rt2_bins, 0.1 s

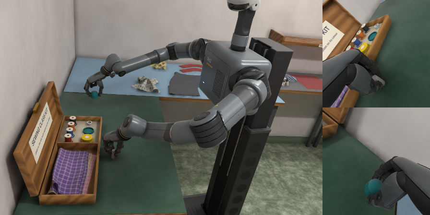R 581 -484 869, 0 -1 -100, 99 -16 0, 36, tips 17 20 123, 26 72 125, 6 71 124, -13 42 57. L 541 6 834, 0 0 -100, -64 77 0, 7, tips 16 -35 124, 25 -59 125, 6 -58 124, -14 -43 56. Camera 715 984 1625, -31 -82 -48, -95 29 12

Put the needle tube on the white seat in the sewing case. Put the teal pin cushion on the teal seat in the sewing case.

0 129 136 132 129 128 131 200 128 128 128 128 128 128 128 128 128 128 128 128 128 128 128 128 128 128 255 128 128 128 128 128 128 128 128 128 128 128 128
